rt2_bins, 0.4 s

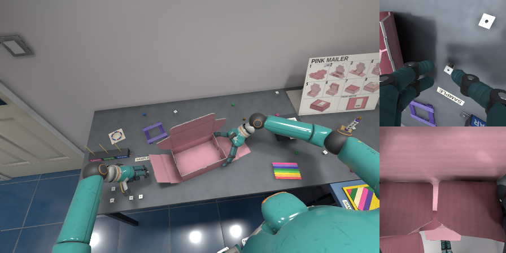R 493 12 30, 2 72 -69, -100 -2 -5, 126, tips 0 -92 135, 12 73 146, -12 76 144. L 488 387 84, 12 -41 -90, 2 91 -41, 22, tips 0 20 145, 12 -19 147, -12 -19 147. Base. Camera 146 251 848, 54 -16 -83, -36 -93 -5

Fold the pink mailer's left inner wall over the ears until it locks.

0 128 128 128 128 128 128 0 128 128 128 128 129 128 128 127 129 128 128 121 124 127 128 211 128 128 128 128 128 128 128 128 128 128 128 128
